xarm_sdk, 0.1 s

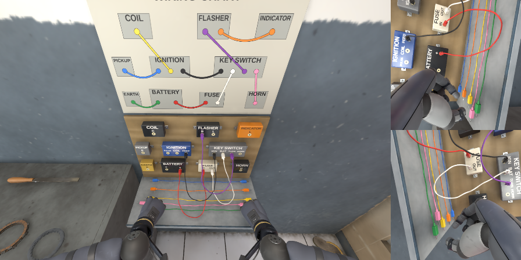R 430 -236 80, 41 -46 -79, 84 52 14, 10, tips 15 30 124, 15 65 126, 6 44 74, -10 41 66, -22 39 59. L 439 172 88, 44 43 -79, -81 57 -14, 10, tips 15 -30 124, 16 -65 126, 7 -44 74, -10 -40 66, -21 -39 59. Base. Head 0 39. Camera 136 -1 742, 78 -1 -62, -1 -100 0
right.set_servo_cartesian([430.0, -235.6, 79.7, 169.6, 36.9, 115.3])
right.set_gripper_position(85)
right.move_thumb(15.5, 29.6, 124.5)
right.move_index(15.5, 64.7, 125.9)
right.move_middle(6.1, 43.7, 74.3)
right.move_ring(-9.8, 40.5, 66.0)
right.move_little(-21.6, 38.9, 59.1)
left.set_servo_cartesian([439.0, 171.9, 88.0, -170.2, 37.0, -119.1])
left.set_gripper_position(85)
left.move_thumb(15.3, -29.7, 123.9)
left.move_index(15.7, -64.6, 125.8)
left.move_middle(6.7, -43.9, 73.8)
left.move_ring(-10.1, -40.2, 66.0)
left.move_little(-21.4, -38.8, 59.4)
base.move(0.0, 0.0, 0.0)
head.move(-0.5, 38.5)

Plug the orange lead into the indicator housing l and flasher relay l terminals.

right.set_servo_cartesian([450.8, -244.0, 62.7, 171.8, 38.3, 109.1])
right.set_gripper_position(87)
right.move_thumb(15.1, 28.9, 124.2)
right.move_index(15.2, 64.8, 125.9)
right.move_middle(6.0, 43.7, 74.5)
right.move_ring(-9.8, 40.2, 65.6)
right.move_little(-21.5, 38.9, 59.3)
left.set_servo_cartesian([461.0, 193.9, 63.0, -172.2, 37.9, -112.8])
left.set_gripper_position(83)
left.move_thumb(15.2, -29.8, 123.9)
left.move_index(15.6, -64.9, 126.1)
left.move_middle(6.6, -43.9, 73.9)
left.move_ring(-10.2, -40.2, 65.9)
left.move_little(-21.1, -38.9, 58.6)
base.move(0.2, 0.0, 0.0)
